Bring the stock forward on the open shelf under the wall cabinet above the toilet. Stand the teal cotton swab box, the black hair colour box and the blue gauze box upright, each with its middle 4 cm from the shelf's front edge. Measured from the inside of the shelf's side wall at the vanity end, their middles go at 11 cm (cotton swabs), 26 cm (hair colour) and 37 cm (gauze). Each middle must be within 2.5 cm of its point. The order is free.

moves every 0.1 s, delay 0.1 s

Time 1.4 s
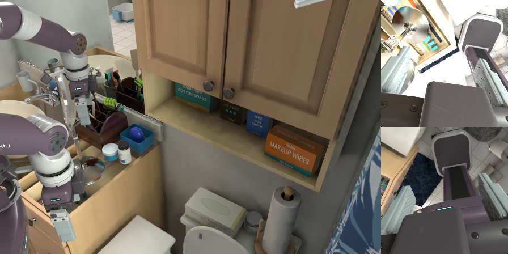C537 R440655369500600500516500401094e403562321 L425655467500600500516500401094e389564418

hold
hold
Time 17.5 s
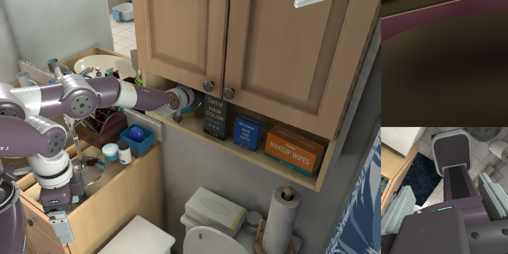C537 R439655369500600500516500401094e404562322 L521655509558522579570536439089e431614433

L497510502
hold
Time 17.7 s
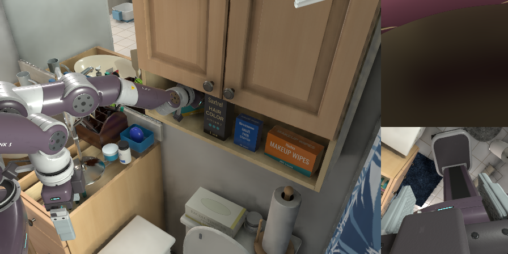C537 R439655370500600499516499401094e404562322 L520655510557522579570536439089e431614433

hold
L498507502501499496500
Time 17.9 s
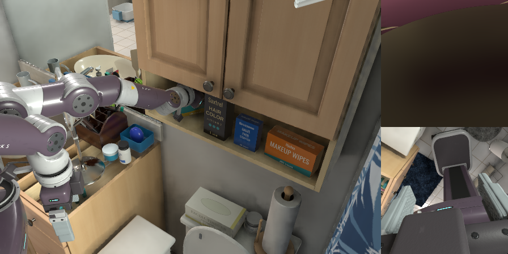C537 R439655369500600500516500401094e403562322 L520655510557523579570536439089e431614433

L498503502500499493500
L498501502500499491500
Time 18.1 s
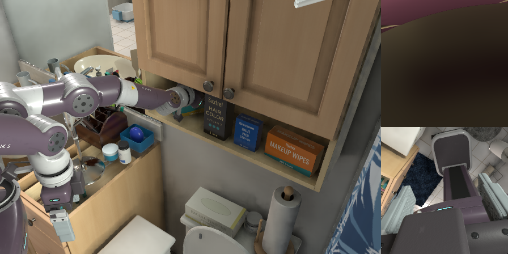C537 R439655369500600500516500401094e403562322 L520655510557522579571536439088e431614433

L499500501499498489500
L499499501498498487500
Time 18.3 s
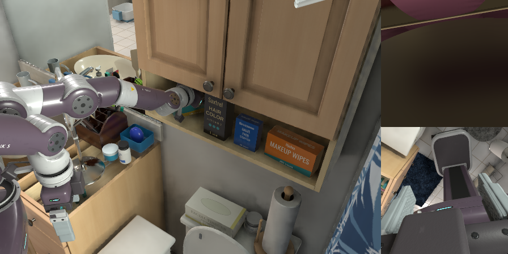C537 R439655369500600500516500401094e403562321 L520654510558520579573531439088e430615432

L499497501498498485500
L498495501498498484500
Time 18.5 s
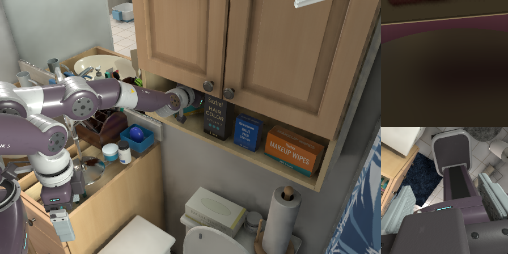C537 R439655369500600500516500401094e403562321 L520653510558516580577523440088e430616432

L498494501497499484500
L497495501498499487500
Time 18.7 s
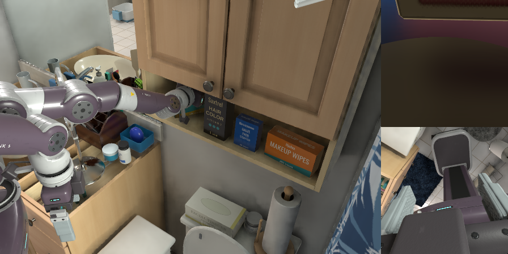C537 R440655369500600500516500401094e403562321 L521652510558512581580514441088e430618431

L497496501499499490500
L497498501
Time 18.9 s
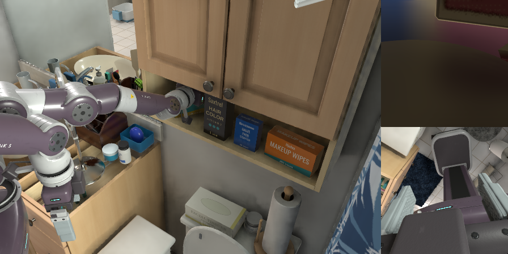C537 R440655369500600500516500401094e403562321 L521650510558508581581504441088e429619431

L497500501500500498500
hold
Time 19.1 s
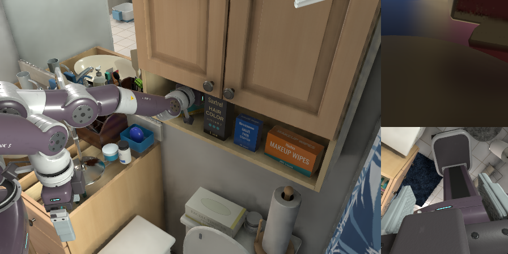C537 R440655369500600500516500401094e403562321 L521650510558506581581500442088e429620431

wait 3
L496501501
hold
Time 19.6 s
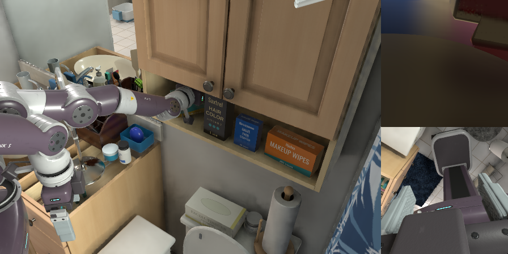C537 R440655369500600500516500401094e403562321 L521650510558505581581500442088e429620431

hold
hold
Re505501501 L491499490499500500500e504491492
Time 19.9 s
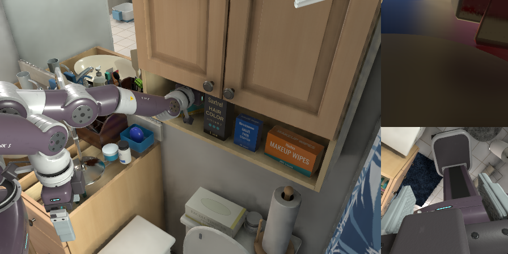C537 R439655369500600500516500401094e403562321 L521650510558505581581500442088e429620431

L483498478498500501472
L476497467
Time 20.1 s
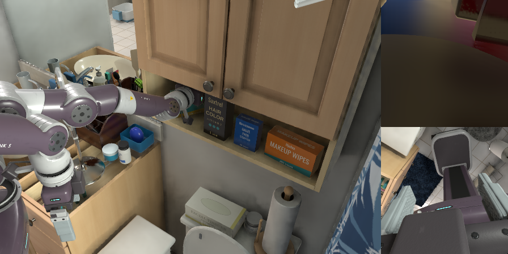C537 R440655369500600499516500401094e403562321 L520650508558506581581500442088e428618430

L473498461
L471500458
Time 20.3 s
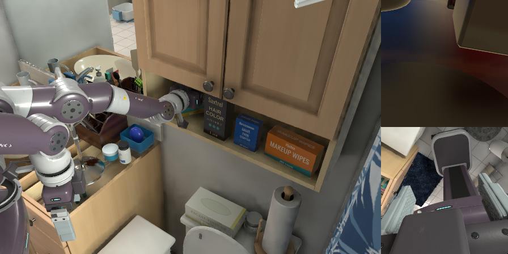C537 R440655369499600499516499401094e403562321 L515649501558507581581500441060e424613425

L472503460e485491474
Re504502499 L477512468e490501479
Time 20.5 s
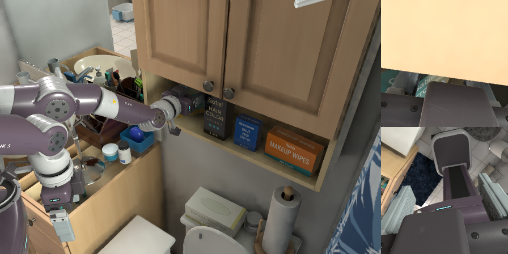C537 R439655369499600499516500401094e403562321 L509649491558507581581500441060e419609420

L483521477499500500500
L491526490
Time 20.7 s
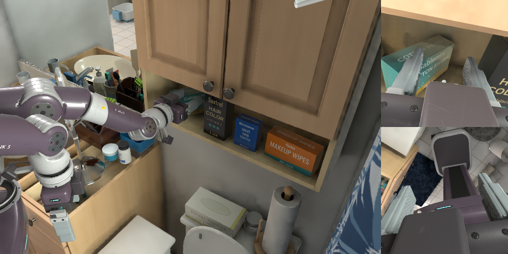C537 R439655369500600499516500401094e403563321 L504651484558507581581500441060e415608415

L497527501
L499520510499499500500
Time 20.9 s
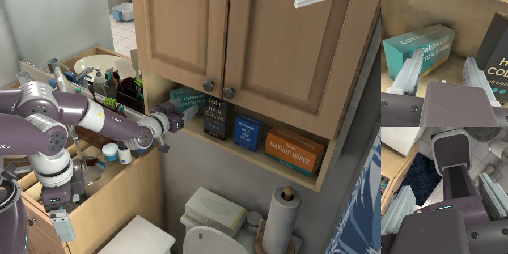C537 R439655369500600499516500401094e403563321 L502656481558508581581500441060e414610414

L498512515
L495505518500498500500
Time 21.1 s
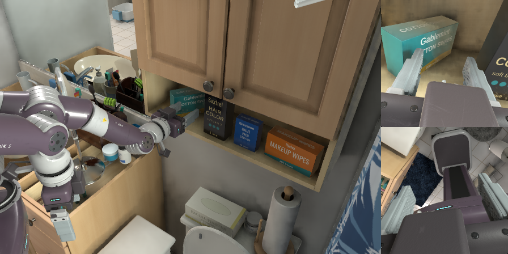C537 R440655369500600499516500401094e403563321 L503661483558508581581500442060e416613415

L492501520500496500500
L491500521500495500500
